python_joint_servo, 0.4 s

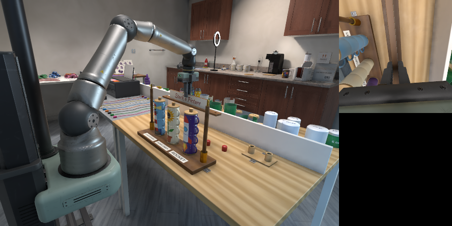R joints -36 37 -35 78 21 71 90, 613 140 230, 0 0 -100, 100 -1 0, 11. Torso joints 498. Base. Camera -58 -618 455, 56 77 -31, 81 -58 1
arm.servo_j([-0.625, 0.648, -0.616, 1.358, 0.375, 1.248, 1.572])
arm.gripper.move(0.011)
torso.move(0.498)
base.move(0.000, 0.000, 0.000)

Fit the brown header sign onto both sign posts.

arm.servo_j([-0.705, 0.397, -0.677, 1.531, 0.253, 1.298, 1.573])
arm.gripper.move(0.000)
